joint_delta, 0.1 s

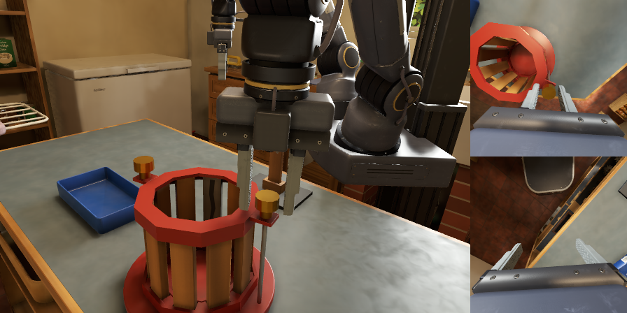R joints -27 31 4 90 -20 71 40, 444 -37 1022, 0 0 -100, 0 100 0, 110. L joints 25 30 -42 65 10 74 21, 364 630 988, 1 0 -100, -99 15 -1, 38. Torso joints 495. Base. Camera 402 954 1180, 0 -92 -40, -100 -1 3

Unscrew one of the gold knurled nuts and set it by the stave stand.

L535487567499458499215500 B500500500
